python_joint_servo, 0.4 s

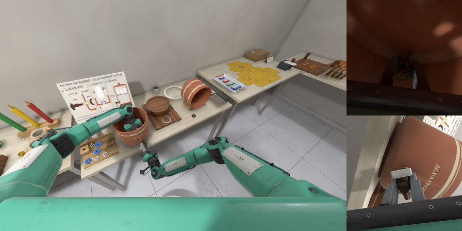R joints 50 -3 -123 72 -53 -70 4, 507 203 54, 82 57 1, -32 45 83, 21. L joints 54 36 -73 66 95 -89 61, 568 246 54, -45 -32 -83, 58 -81 -1, 28. Torso joints 700. Base. Head 0 48. Camera 134 2 769, 67 0 -75, 0 -100 0
right.servo_j([0.864, -0.048, -2.145, 1.262, -0.928, -1.215, 0.070])
right.gripper.move(0.021)
left.servo_j([0.935, 0.625, -1.280, 1.153, 1.662, -1.556, 1.057])
left.gripper.move(0.028)
torso.move(0.700)
base.move(0.000, 0.000, 0.000)
head.move(0.000, 0.838)

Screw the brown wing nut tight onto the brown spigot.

right.servo_j([0.864, -0.052, -2.143, 1.252, -0.924, -1.209, 0.073])
right.gripper.move(0.000)
left.servo_j([0.952, 0.628, -1.296, 1.151, 1.681, -1.561, 1.055])
left.gripper.move(0.000)
torso.move(0.701)
